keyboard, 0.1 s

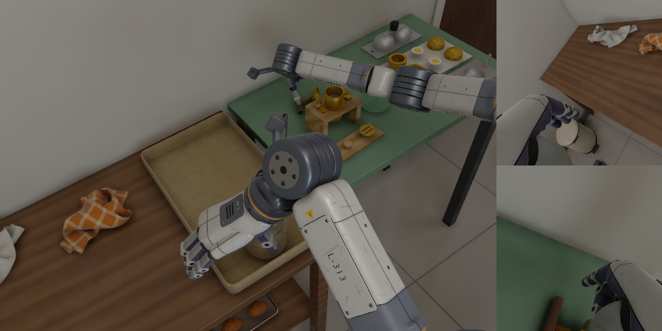R 57 905 1081, 23 97 2, 0 -2 100, 68, tips 15 -10 124, 15 103 125, 6 43 74, -10 40 66, -22 39 60. L -83 595 352, 0 100 0, 100 0 8, 96, tips 15 12 123, 21 -106 124, 4 -106 125, -13 -107 122, -28 -104 102. Base. Camera 965, -8 75 66, 99 10 0

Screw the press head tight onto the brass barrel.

R> f7 s1 q2 x1
